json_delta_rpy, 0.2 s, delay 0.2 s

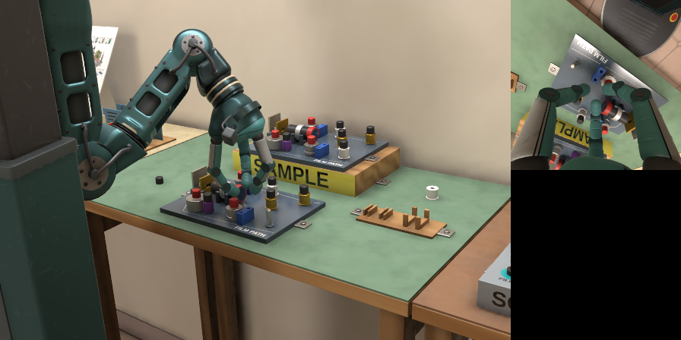R 264 -172 71, 4 -6 -100, 15 99 -5, 23, tips 0 -19 151, 18 10 151, -17 10 152. Base. Camera -649 -659 480, 84 43 -35, 43 -90 -6

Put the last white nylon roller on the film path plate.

{"arm": {"position": {"x": 28.1, "y": -37.8, "z": 2.1}, "rotation": {"roll": 0.3, "pitch": 0.5, "yaw": 4.6}, "grip": 0.26}}
